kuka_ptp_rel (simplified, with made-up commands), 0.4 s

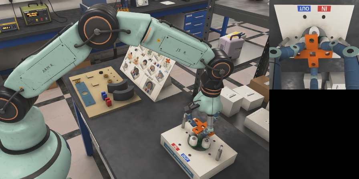R joints 46 44 68 5 64 -92, 430 -446 151, -1 0 -100, 72 69 0, 56, tips 0 -32 145, 27 9 144, -42 24 147. Torso joints 302. Base. Camera -112 -650 691, 58 58 -58, 70 -72 -3

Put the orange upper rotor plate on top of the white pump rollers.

PTP_REL {A1 0.04, A2 -0.83, A3 1.71, A4 0.24, A5 -2.04, A6 0.53}
GRIP(41.5)
SET_index({index_x -1.0, index_y 1.1, index_z -0.1})
SET_middle({middle_x -1.0, middle_y -1.5, middle_z 0.0})
